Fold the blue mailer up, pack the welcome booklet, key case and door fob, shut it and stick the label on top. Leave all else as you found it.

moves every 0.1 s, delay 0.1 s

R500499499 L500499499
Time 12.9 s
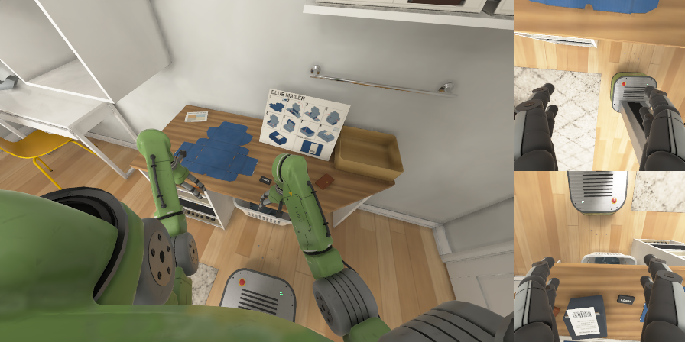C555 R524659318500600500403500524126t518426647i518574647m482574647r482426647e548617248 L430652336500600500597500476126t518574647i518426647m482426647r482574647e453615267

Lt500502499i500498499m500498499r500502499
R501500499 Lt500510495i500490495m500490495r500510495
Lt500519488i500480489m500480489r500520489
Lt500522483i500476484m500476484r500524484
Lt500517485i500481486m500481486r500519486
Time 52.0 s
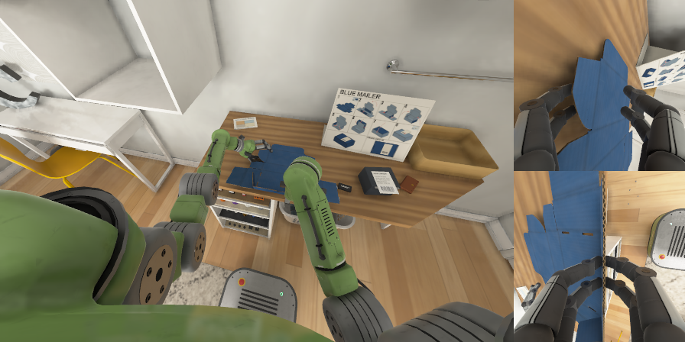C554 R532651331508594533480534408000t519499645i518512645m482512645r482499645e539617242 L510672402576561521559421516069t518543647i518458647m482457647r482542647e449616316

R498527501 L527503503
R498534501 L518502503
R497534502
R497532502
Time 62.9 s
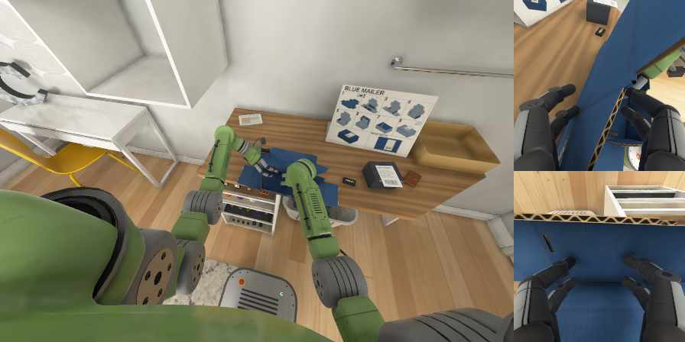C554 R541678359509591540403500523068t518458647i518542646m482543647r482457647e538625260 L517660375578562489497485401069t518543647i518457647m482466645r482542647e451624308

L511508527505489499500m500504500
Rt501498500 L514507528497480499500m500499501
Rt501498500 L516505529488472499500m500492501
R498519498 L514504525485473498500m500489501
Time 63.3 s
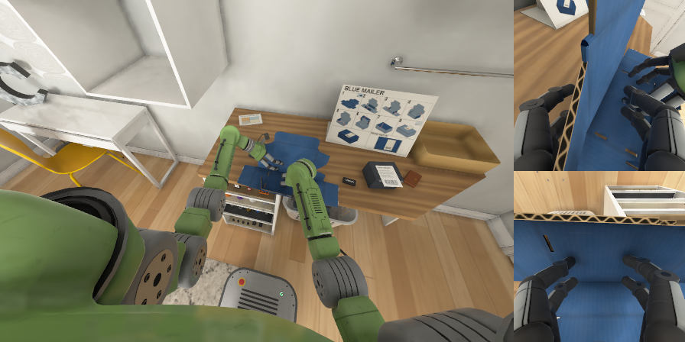C554 R541678360508591541403499522068t518458647i518542647m482543647r482457647e538625260 L523662387579561506523480405069t518543647i518457647m482467646r482543647e453624309

Rt501497500 L510504520486477497500
Ri500515501 L509505518487480497500m500494500
L506505517487481497500m500496500
L493505515491487498500m500497500
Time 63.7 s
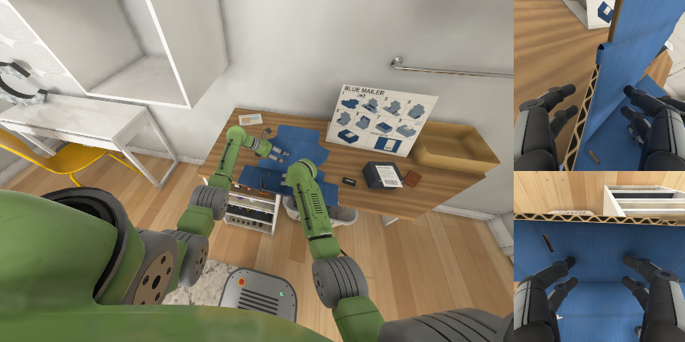C554 R541678360508591541402499522068t518458646i518542647m482543647r482457647e538625260 L527663394577561517548460422070t518543647i518457647m482458646r482543647e455623310

L480504513496493499500
Rt501496501i500515501 L473503512498497500500m500499500
L471503512498498500500m500501500
L468503513498498500500
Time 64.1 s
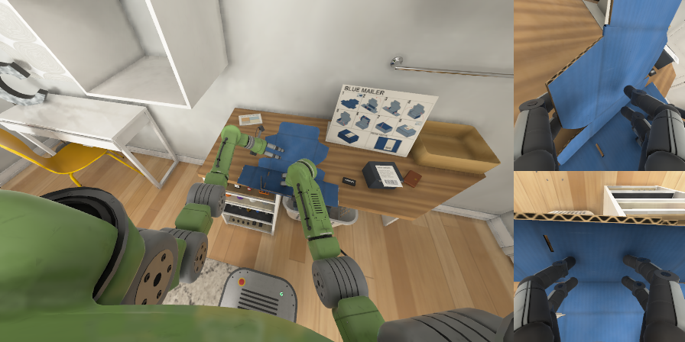C554 R541678360508591541402499522068t518458647i518542647m482543647r482457647e538625260 L517663399577561520553456427070t518543647i518457647m482456647r482543647e451622312

L464504513
Rt501495501i500516501 L460503514
L460504513499500500500
Rt501495500 L474503510
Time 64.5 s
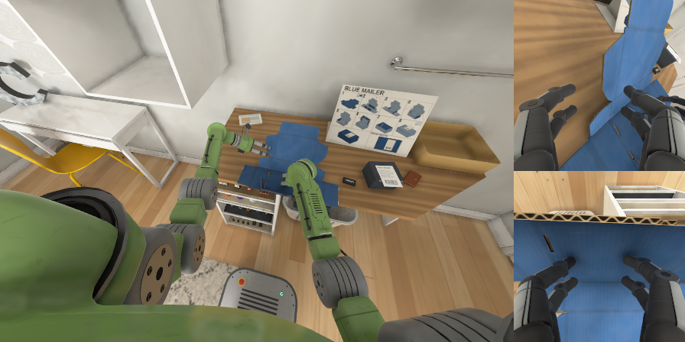C554 R541678360509591541403499522068t518458647i518542647m482543647r482457647e538625260 L500663403577561520554456428070t518543647i518457647m482457647r482543647e445619316

Ri500516500
Rt501495500i500517500
L500503503
L498504502501502501500t500497500i500503500m500503500r500497500
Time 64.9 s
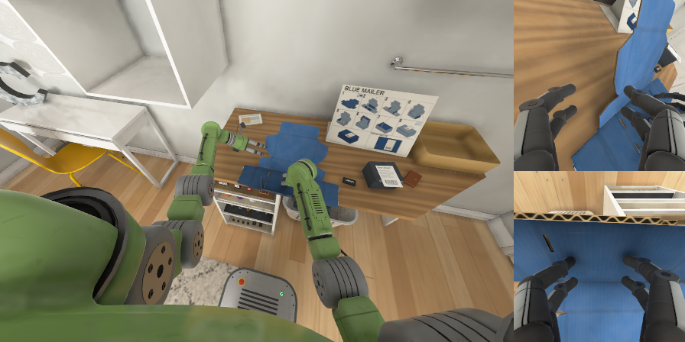C554 R541678360508591541402499522069t518458646i518543647m482543647r482457647e538625260 L498663404577561520554455428070t518543647i518457647m482457647r482543647e444619317

L493506500505512504500t500492500i500508500m500508500r500492500
Rt501494501 L489507497509523508500t500488500i500512500m500512500r500488500
Ri500517500 L487508496512528510500t500488500i500512500m500512500r500488500
L487508496512529511500t500497499i500505499m500505499r500495499
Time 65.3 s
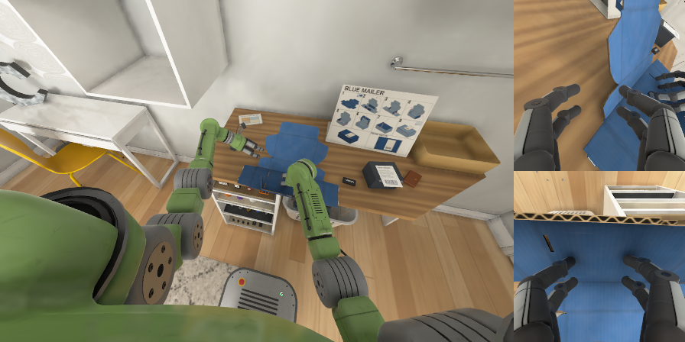C554 R541678359509591541403499522069t518458647i518542646m482543647r482457647e538625260 L495664401574566507534470411048t518531647i518468647m482467647r482532647e443614323

Rt501494500 L488508496512529511500t500491497i500513497m500513497r500487497
L488508496512529511500t500499500i500501500m500501500r500499500
Rt501493500 L488508495512528510500t500493499i500508499m500508499r500493499
L490510497512527510500t500502501i500497501m500497501r500503501
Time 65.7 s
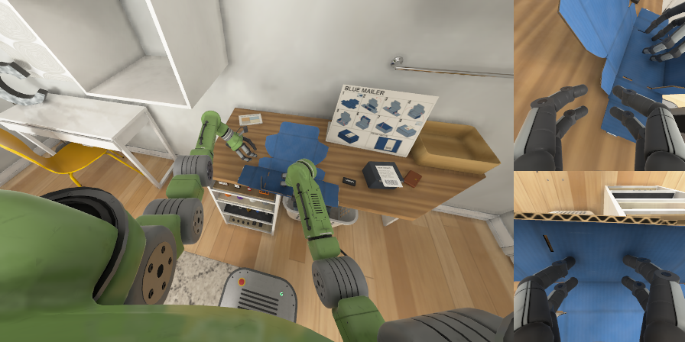C554 R541678359508591540402499522069t518458646i518542646m482543647r482457647e538625260 L489667397562578491496492400036t518526646i518474646m482474646r482526646e444608329

L499522504509522508500m500498501
Ri500518501 L510533511506515506500i500496501r500504501
Ri500518500 L520529509504507504500r500502501
L524518504
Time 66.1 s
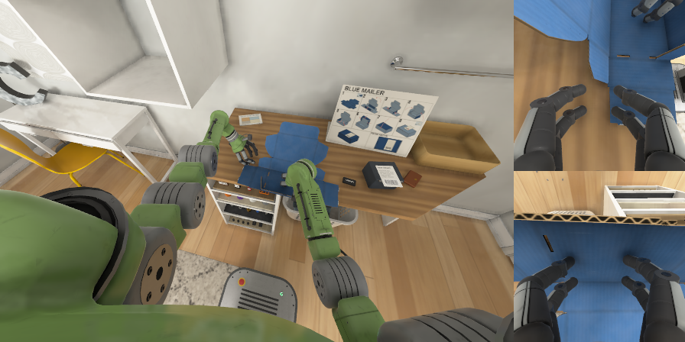C554 R541678359508591540402499522069t519457646i518542646m482543647r482457647e538625260 L493676397552584486472501404039t518528646i518472646m482472646r482528646e449604334

L521510496500500500500
Ri500519500 L515504489
Rt501493501 L506502481499500500500e516532468
L498500476e512534465
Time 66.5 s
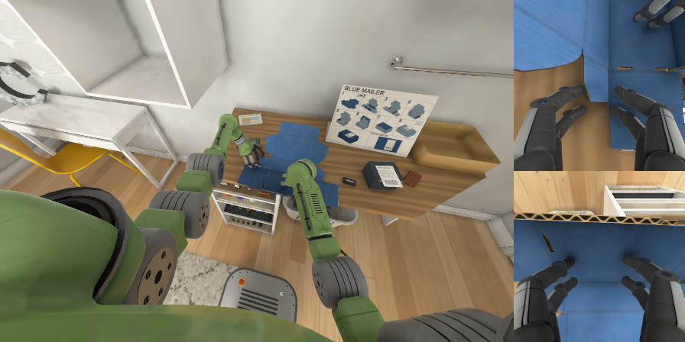C554 R541678359508591540403499522069t519457646i518543646m482543647r482457647e538625260 L499677391551585486472501404040t518528646i518472646m482472646r482527647e452613327

Re508510490 L497499475
L499499475
L503498476i500503500
Rt501494501 L507499478498500499500i500504500
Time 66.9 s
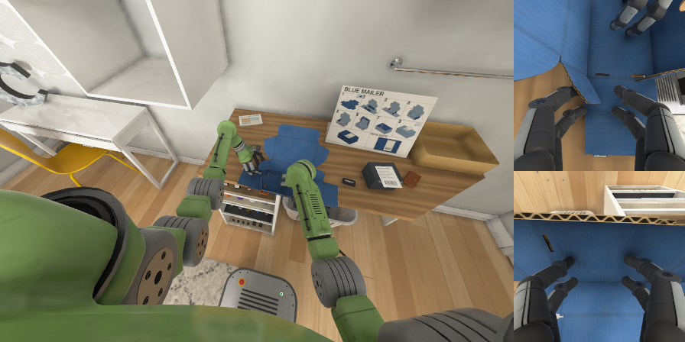C554 R541679359509591540403499522072t519457647i518544646m482543647r482457647e538627260 L499676380551585486472501404043t518528646i518469647m482472646r482528647e451624314

Ri500517501 L512500482
Ri500516501 L515501488i500505499
L516502493i500504499
Rt500501500i500500501m500494500r500505500 L516504496i500503499
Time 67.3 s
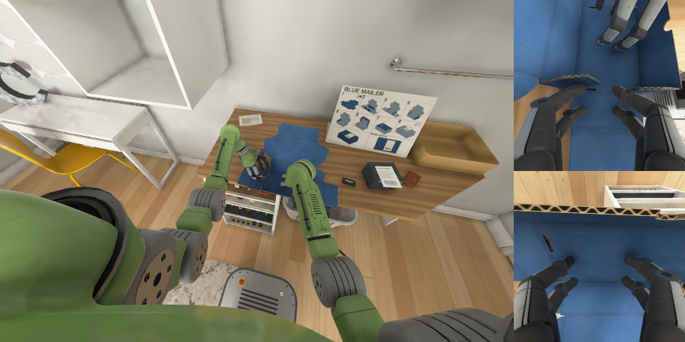C554 R541679360509591541403499522072t519457647i518545647m482543647r482457647e538627260 L505675374552584486473500404035t518524645i518473646m482472646r482528647e453627309

Rt500507499i500488499m500487499r500513499 L510502499t500505502
Rt500513498i500479497m500480497r500520497 L500499501t500505502
Rt500512499i500482498m500489498r500512498 L482495505t500504501i500499501
Rt500509500i500487500m500499500r500501500 L464492509
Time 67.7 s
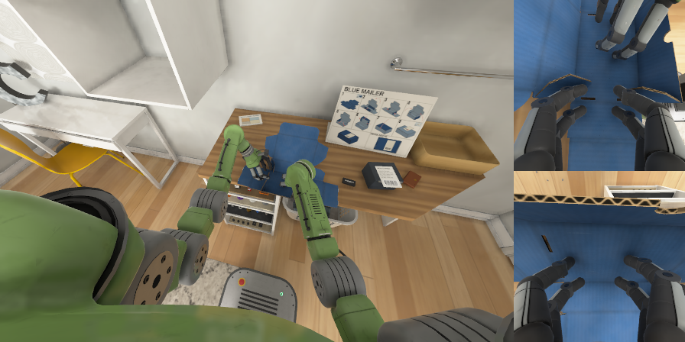C554 R541679359509591540403499523065t518459646i518540645m482526645r482474645e538627260 L505674373552584485472500404038t518528647i518475646m482472646r482528647e453626309

Rt500504500i500494500m500508501r500493501 L454490514i500498501
Rt501502500i500498501m500509501r500491501 L454490516t500499500
Rt501501500i500500501m500508501r500492501 L470495512i500499500
Ri500501502m500506501r500494501 Li500499500
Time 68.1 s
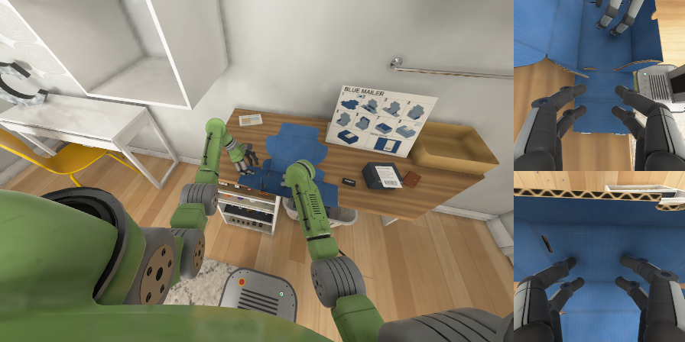C554 R541679359509591540403500523062t518459646i518537645m482535646r482465646e538627260 L488669378553584485473500404040t518529647i518473647m482472646r482528647e446622313

Rt501501501i500502502m500505501r500495501
Rt501500501i500503502 L500503501
Ri500503502m500503500r500497500 L499503501501502501500t500501500i500497500m500498500r500502500
R499514498 L497503499509512501500
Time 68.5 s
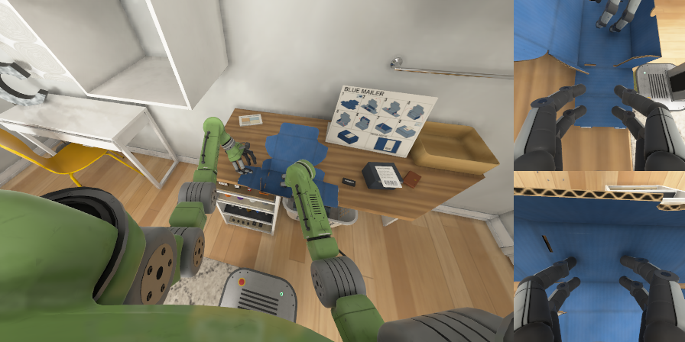C554 R541679359509591541403500523062t518460646i518538645m482540647r482461647e538627260 L488669378552584485471501404041t518529647i518472647m482472647r482528647e446622313

R499511498i500503502 L495503496517523502500i500498500m500498500
R499511497499499500500r500499500 L493502494521528502500
R499511496499498500500 L493502493522529502500
R498511496499497500500t500498500 L493502493521529503500
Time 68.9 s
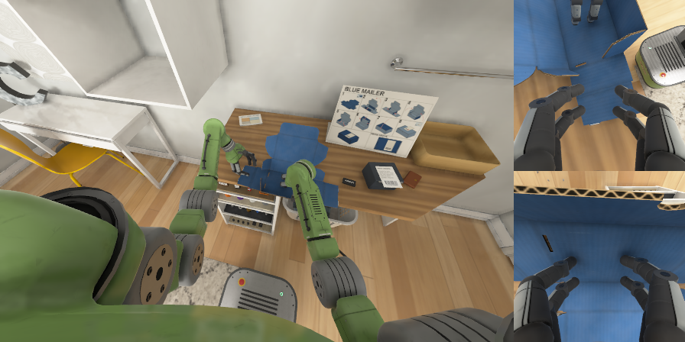C554 R541679359508591540402500522062t518460646i518538646m482541647r482459647e538627259 L485669375545589493438525426043t518530647i518470647m482470647r482530647e447628305

R498511496499496499500i500503501 L493503493520529503500
R498511496499496499500 L493503493520529503500
R498511495 L493503493520530503500
R498511496499498499500e508503489 L493503493519530505500e512514484
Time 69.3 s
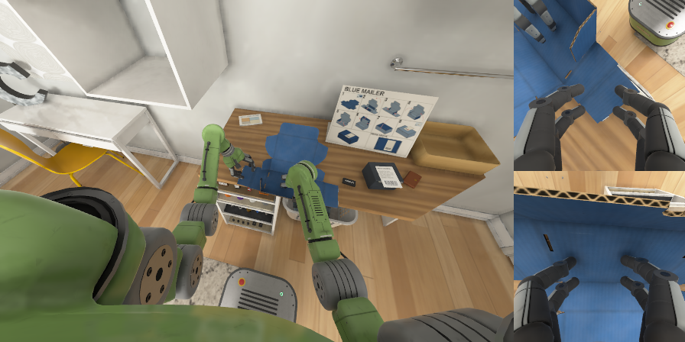C554 R541679358507591541402499518064t518459646i518539646m482541647r482459647e538627258 L483669372539592503412538471043t518530647i518470647m482470647r482530647e447634297

Rm500501500r500499500 L493503493518530507500
R499513497498499499500 L493502493517531508500
R499514497 L493503493516531509500
R499516497 L493504494516530510500
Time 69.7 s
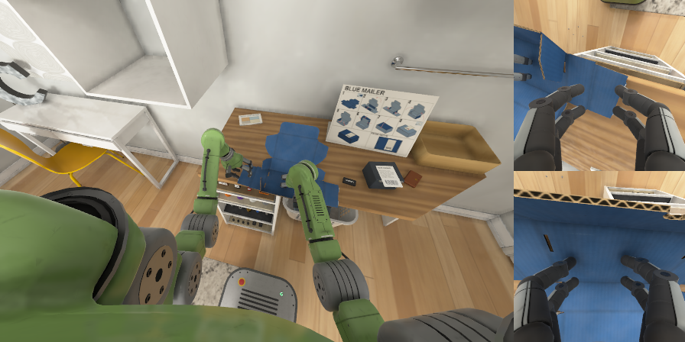C554 R541678358506591541401499517064t518459646i518539646m482541647r482459647e538626258 L480669369531594512407528523043t518530647i518470647m482470647r482530647e447639291

R498518497 L493504494516530510500
L493503494516531510500
L493504493515531510500
L493504494514531512500
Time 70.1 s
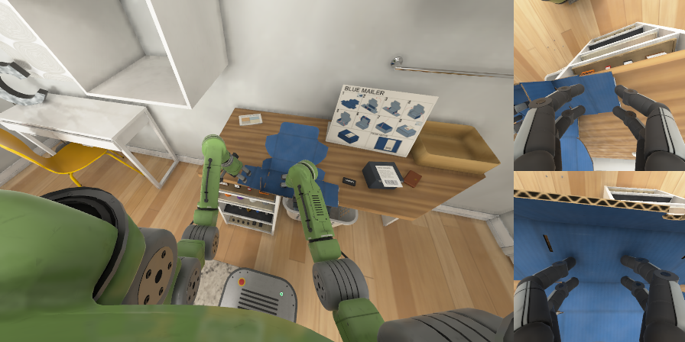C554 R541678359506591541402499517064t518459646i518539645m482542647r482459647e538626259 L477669366525594522425504566043t518530647i518470647m482470647r482530647e448644284

L493504494513531514500
L493503494512531515500
L493504494511530515500
L493504494511530516500
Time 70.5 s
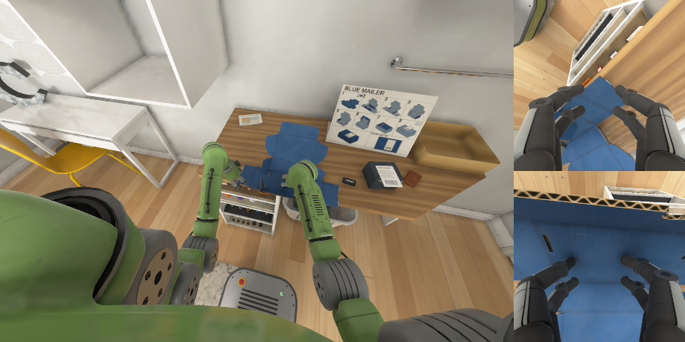C554 R541678359506591541402499517064t518459646i518539645m482542647r482459647e538626259 L474669362517594531465476591043t518530647i518470647m482470647r482530647e448647276

L493504494511530516500
L493504493511530516500
L493505494511528515500
L495504497507518509500
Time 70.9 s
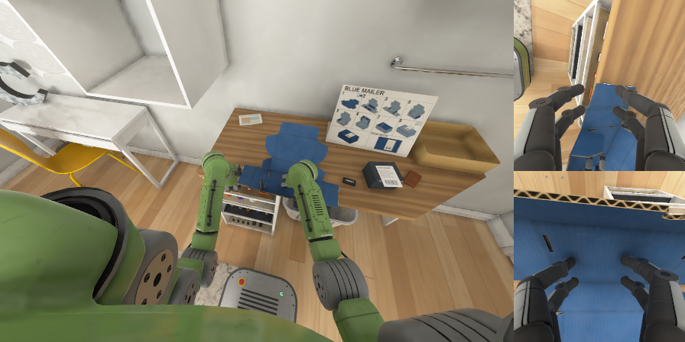C554 R541678359506591541402499517064t518459646i518539645m482542647r482459647e538626259 L472669359510590541514457589044t518530647i518470647m482470647r482530647e447649267

hold
L498504502499501501500
hold
hold
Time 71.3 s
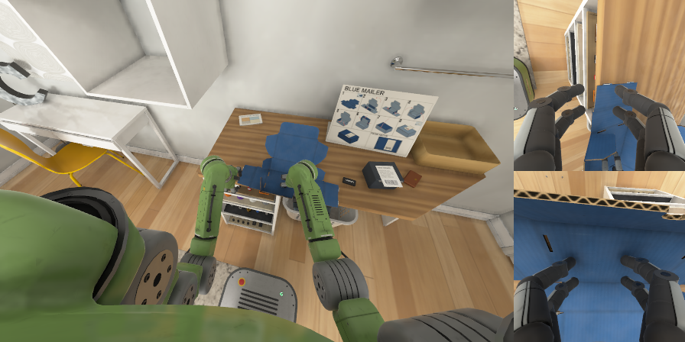C554 R541678359506591541402499517064t518459646i518539645m482542647r482459647e538626259 L471670359510590542520456588044t518530647i518470647m482470647r482530647e447650266

hold
hold
L499504503
hold
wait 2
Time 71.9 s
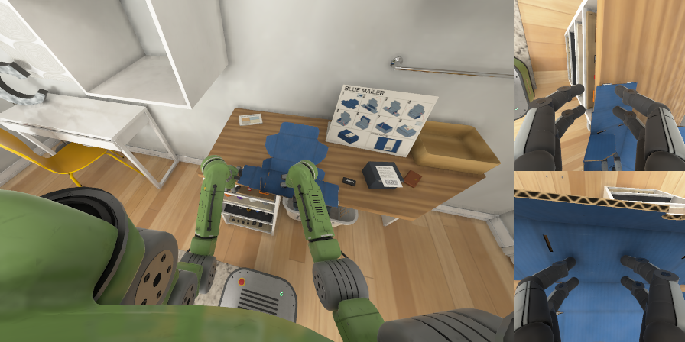C554 R541678359506591541402499517064t518459646i518539645m482542647r482459647e538626259 L471670359510590542520456588044t518530647i518470647m482470647r482530647e447650266

L507511504501499498500t500505500i500495500m500495500r500505500
L515518506502498497500t500511500i500490500m500489500r500511500
L519520506502498497500t500515500i500485500m500485500r500515500
L519519506502498497500t500513500i500486500m500486500r500514500
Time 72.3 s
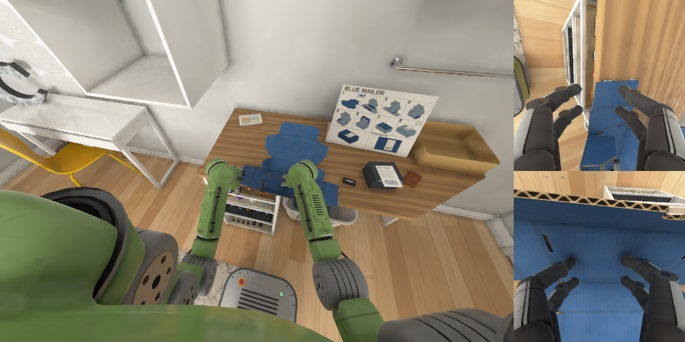C554 R541678359506591541402499517064t518459646i518539645m482542647r482459647e538626259 L477675361512589545516454587062t518540647i518461647m482461647r482539647e447650265

L518520507502498496500
L517519508502498496500
L513513511
L509507514501499499500
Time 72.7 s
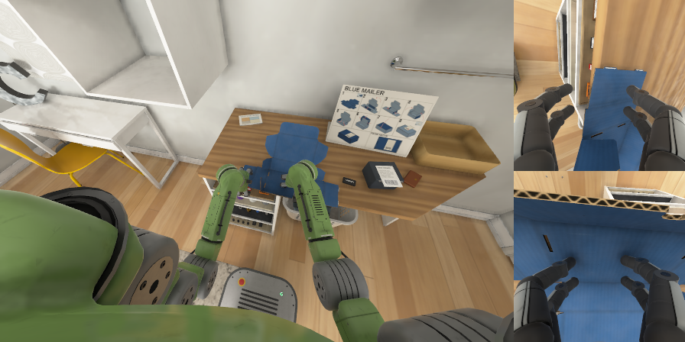C554 R541678359506591541402499517064t518459646i518539645m482542647r482459647e538626259 L485681364514587548512451586079t518547647i518452647m482452647r482547647e448651266

L506505515
L504503515
L501502510
L499501504
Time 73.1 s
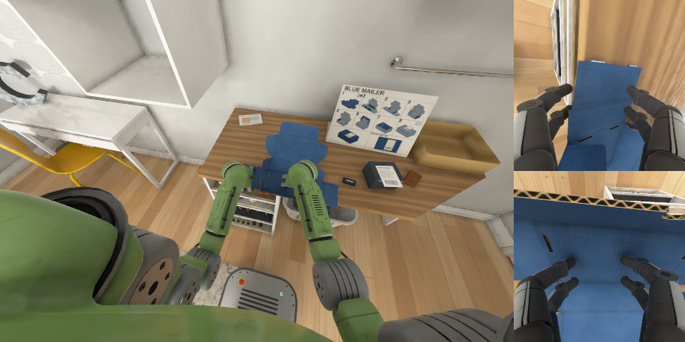C554 R540678359506591541402499517064t518459646i518539645m482542647r482459647e538626259 L487681369514586548511450586079t518547647i518452647m482452647r482547647e449650270

L498496501
L498490502
L497488503
L495487506499501500500
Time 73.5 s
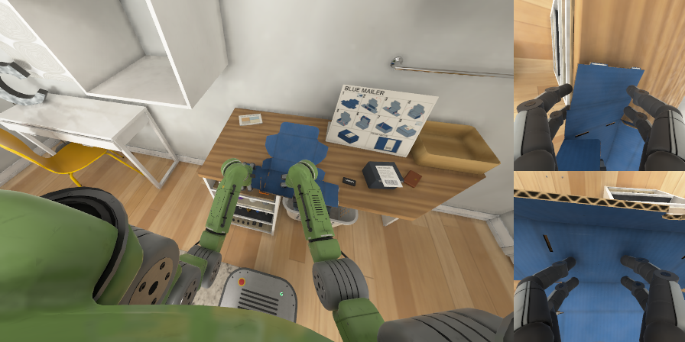C554 R541678359506591541402499517064t518459646i518539645m482542647r482459647e538626259 L487677369514586549511450586079t518547647i518452647m482450647r482547647e449650271

L487488511500504502500
L479487516501507503500m500505501
L475486516502508504500m500506501
L475486513503507504500t500498500i500502500m500502501r500498500
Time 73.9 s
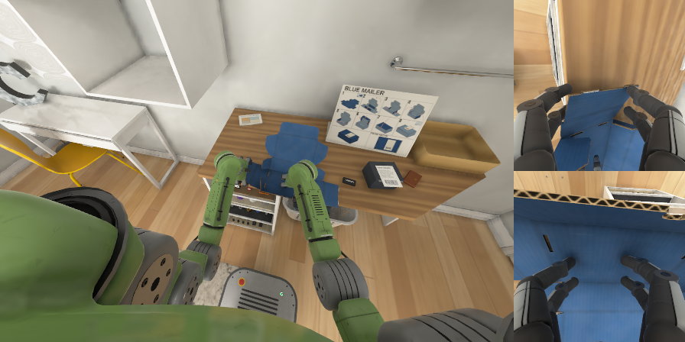C554 R541678359506591541402499517064t518459646i518539645m482542647r482459647e538626259 L480670374515586549520448583079t518547647i518452647m482449647r482548647e449649276

L486485505504504502500t500499500m500502500r500497500
L498484497504502499500t500494500i500509500m500509500r500490500
L505484493504500499500t500489499i500516499m500517499r500483499
L507485493505500499500i500515499m500516499
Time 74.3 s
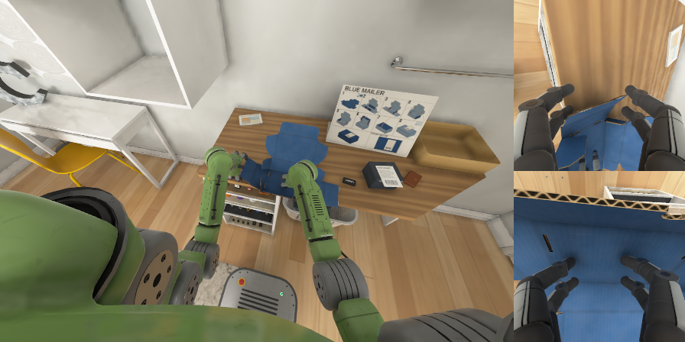C554 R541678359506591541402499517064t518458646i518539645m482542647r482459647e538626259 L478662373516582555524443579065t518541647i518461647m482456647r482538647e448649274

L509487493504500498500t500490498i500516497m500517498r500485497
L511489493503500498500t500496499i500507499m500508499r500494499
L513490492t500484497i500519495m500521495r500481495
L515491493t500482497i500518495m500521495r500481495
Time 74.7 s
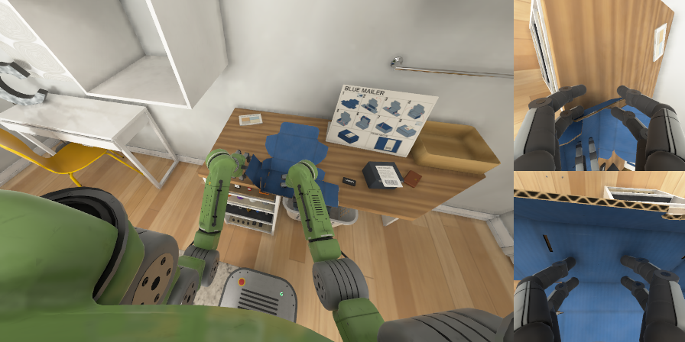C554 R541678359506591541402499517064t518459646i518539645m482542647r482459647e538626259 L483655370518578559522438575037t518530645i518476644m482472645r482523644e448649271

L518491494t500483497i500518495m500519495r500483495
L522493494t500509503i500485505m500488504r500515505
L527495493m500480506r500520506
L530498493m500477505
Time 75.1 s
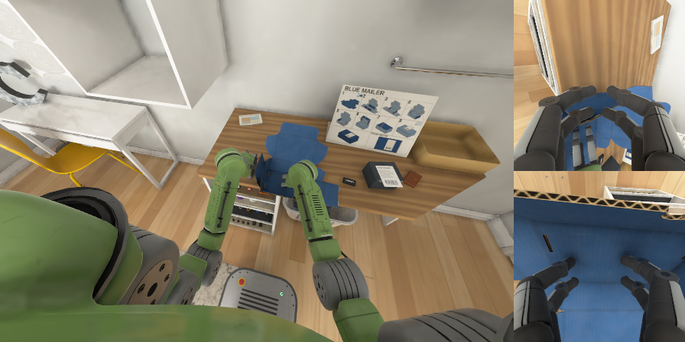C554 R541678359506591541402499517064t518459646i518539645m482542647r482459647e538626259 L493651366518578560522438575033t518526646i518477646m482475646r482523646e451648272

L529502493i500493501m500485502
L526506494t500501500
L523511495m500495500
L521516495m500498500
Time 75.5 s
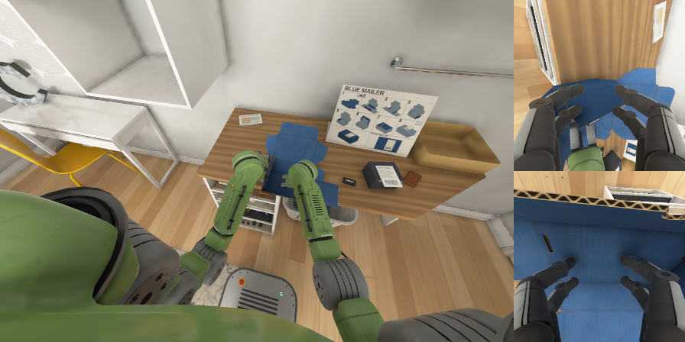C554 R541678359506591541402499517064t518459646i518539645m482542647r482459647e538626259 L506652362517579559522438575044t518530647i518470647m482464648r482529646e454647273

L517519496m500499500
L510517498m500499500
L495497502m500499500
L481473506497500501500m500499500
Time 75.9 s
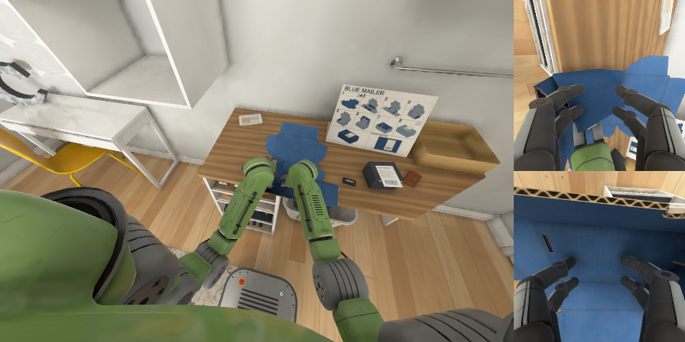C554 R540678359506591541402499517064t518459646i518539645m482542647r482459647e538626259 L510654361518579559522438575044t518530647i518470647m482467647r482530646e454648272

L473463510491500502500m500499500
L471465513487500503500m500501500
L480479512491500503500m500502500
L490493508496500502500m500503500
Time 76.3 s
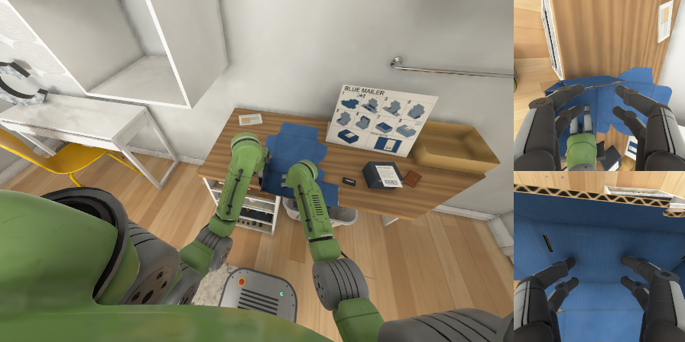C554 R540678359506591541402499517064t518459646i518539645m482542647r482459647e538626259 L501640363515586549524449582044t518530647i518470647m482466647r482530646e458640284

Lm500503500
hold
L498503502
hold
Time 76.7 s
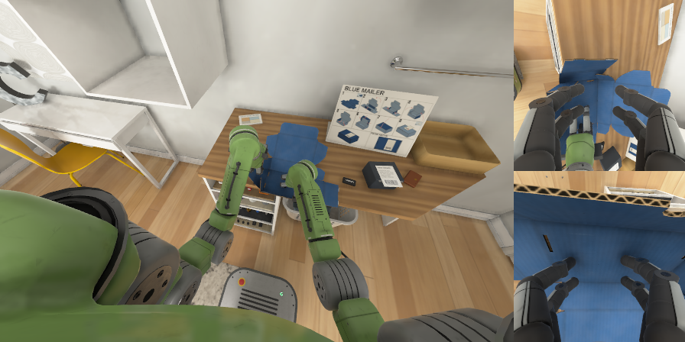C554 R540678359506591541402499517064t518459646i518539645m482542647r482459647e538626259 L500640364515586548525450583044t518530647i518470647m482469647r482530646e458640285

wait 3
R502497497498504499500 L501503502498489495500t500506500i500494500m500495500r500506500
R505478497498508499500 L505503501495478490500t500511500i500489500m500490500r500512500
R510461498500507499500t500499501i500502501m500501500r500498500 L506502500494474488500t500512500i500488500m500489500r500512500
R516458493500505499500i500502500 L506501498495474487500t500507500
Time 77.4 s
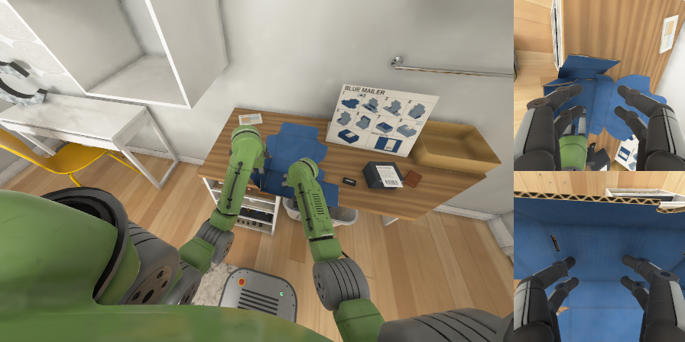C554 R542672357510592539403500525068t518458646i518541647m482542647r482459647e538622258 L502640363513587547502453588059t518538647i518463647m482463647r482537647e459638284

R523462487500503500500r500499500 L505501497495474487500r500504500
R529467485m500501500e515498486 L505501498495474487500
R535475485e515504489 L506501499494474488500
R539482486e516507492 L506502500494474488500
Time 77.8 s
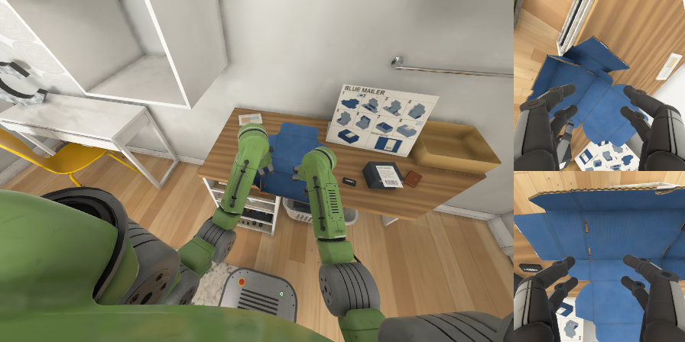C554 R554656352511591540404499528070t518457647i518543647m482542647r482457647e541621255 L505639362511588545458463583069t518542647i518458647m482458647r482543647e460635285

R542488486 L506502500495474487500
R540493487 L506503499495474487500
R524496492 L505502499494474488500
R507499497 L505501499494474487500
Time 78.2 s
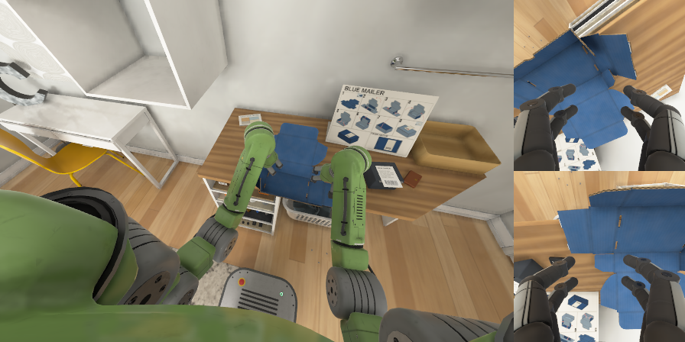C554 R572651346511591539404499528070t518457647i518543647m482543647r482457647e544622252 L509640361511590543424480561069t518543647i518457647m482458647r482543647e461632285

L506501499495474487500
L508504499495475488500
L522513499496485493500e528494506
L535522499
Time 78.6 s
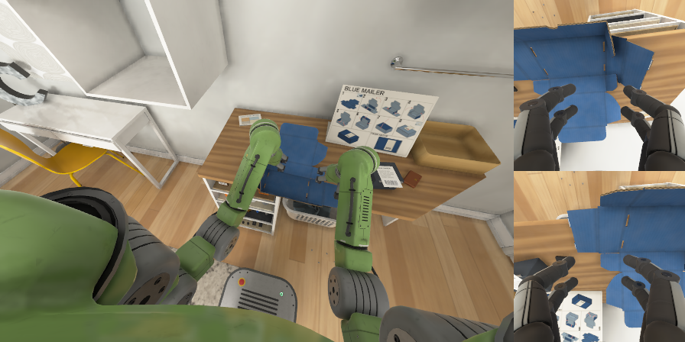C554 R573651346511591539404500528070t518457647i518543647m482543647r482457647e544622253 L514640361511591540405499530069t518543647i518457647m482458647r482543647e464630286

L533527499500500499500
L522529500
L509530501
L501528502
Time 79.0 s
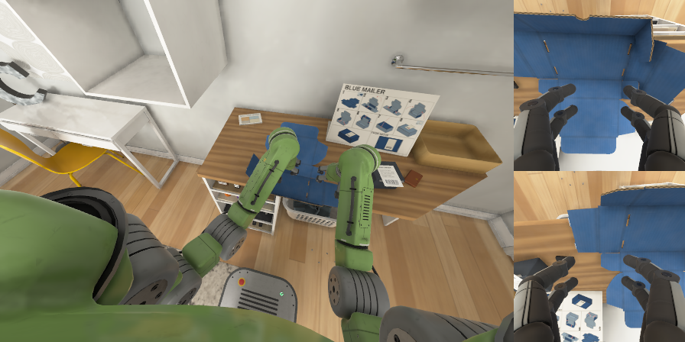C554 R573650346511591539404500528070t518457647i518543647m482543647r482457647e544621253 L526650360511591539404500528069t518543647i518457647m482458647r482543647e467632285

L498528503
L498528503
L498529503
L498529503
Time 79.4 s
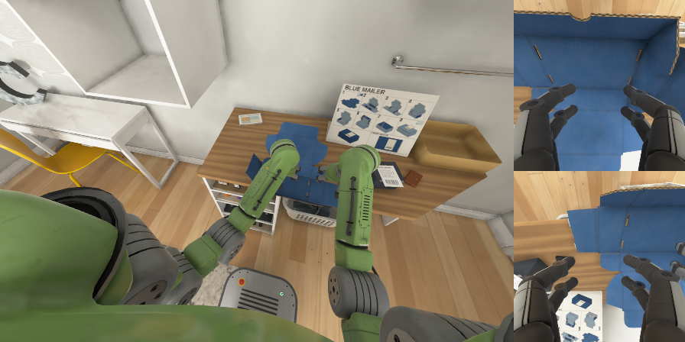C554 R573650346511591539404500528070t518457647i518543647m482543647r482457647e544621253 L527662362512591539404500529069t518543647i518457647m482458647r482543647e466636283

L498528503
L499526502
L498521501
L498517500
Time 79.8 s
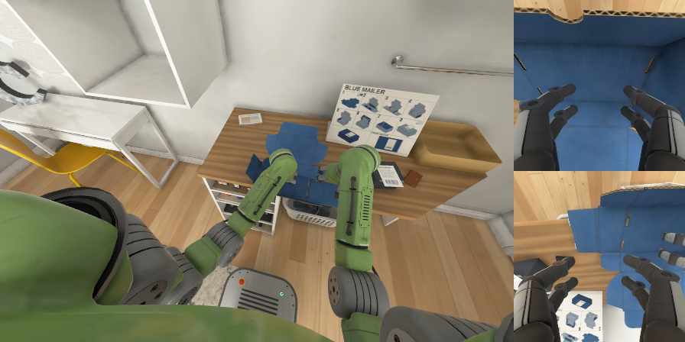C554 R573650346511591539404500528070t518457647i518543647m482543647r482457647e544621253 L527673363512591539404500529069t518543647i518457647m482458647r482543647e465639282

L498516500500500500500
L498516500
L497517500
R498502501 L496521500
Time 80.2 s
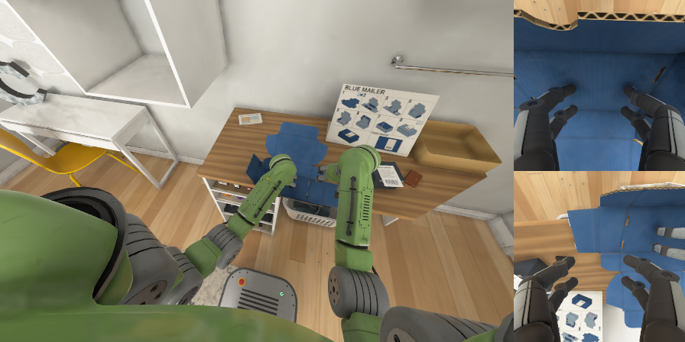C554 R573650346511591539404500528070t518457647i518543647m482543647r482457647e544621253 L528677363513591540404501529068t518543646i518459646m482458647r482543647e464640282

L496522500i500498501
hold
Lt501499501i500496502
hold
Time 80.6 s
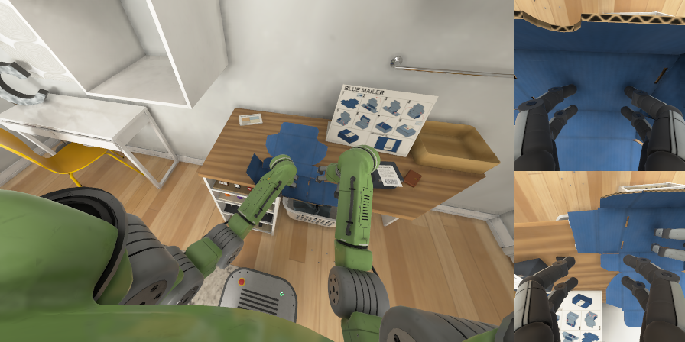C554 R573650347511591539404500528070t518457647i518543647m482543647r482457647e545621255 L528678364512591540404501528068t518544646i518459645m482458647r482543647e465640284

R499503502499502501500t500503500i500497500m500497500r500503500
R497506499495512505500t500508500i500492500m500492500r500508500 Li500495503
R496509495491523510500t500512500i500488500m500488500r500512500 L495522500
R496510493489528513500t500512500i500488500m500488500r500512500e511494512 Lt501498501i500494503e512498501
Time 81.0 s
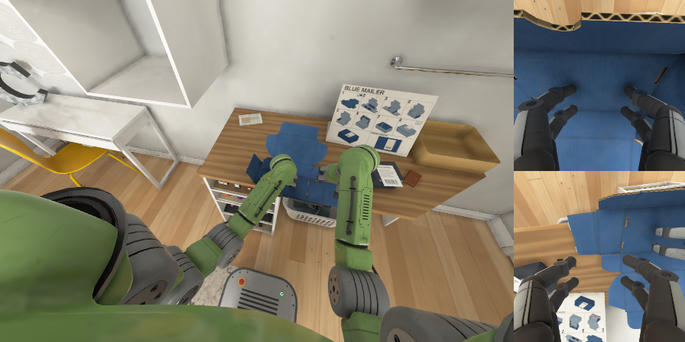C554 R572651345511593534408496540060t518462647i518539647m482538647r482462647e545619256 L528678364512591540404500529068t518544646i518459645m482458647r482543647e465639284

R496511493489528513500t500504499i500494499m500494499r500506499e513496513 Li500493503
R496511494488528513500t500512497i500483496m500483496r500517496e514493512 Le513500502
R497511493488529513500t500502500i500499500m500499500r500501500e515491511 Lt501498502i500493503
R497511492489529513500t500509498i500489498m500489498r500511498e516494509 Li500492503
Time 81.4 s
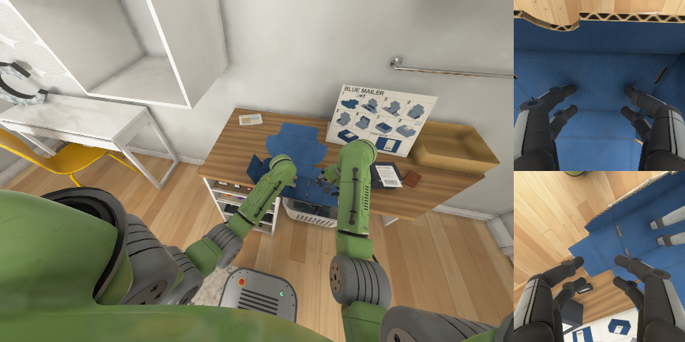C554 R571655340503599515435490575033t518475645i518524645m482523645r482476645e547616262 L528678364513591540404501529068t518543646i518459646m482458647r482543647e465640284

R497510493489528513500t500496501i500505502m500505502r500495502e517492506 Lt501498501e513500502
R497511492489528513500e517494506 Li500491502
R497511492489528513500e518494504 Le513501501
R497511492489528513500e518495502 Li500490502
